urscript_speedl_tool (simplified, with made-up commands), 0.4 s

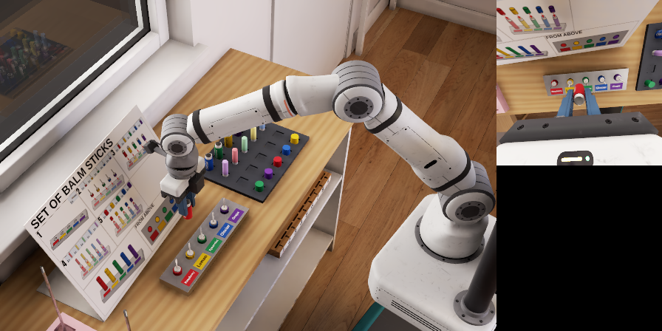R -142 1189 1021, 1 100 0, 49 0 87, 21. Camera 2148, 0 72 70, 100 0 0

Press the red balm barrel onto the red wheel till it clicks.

speedl(in_tool([-0.039, -0.185, 0.041, 0.00, 0.00, 0.00]), a=5)
rq_move(255)
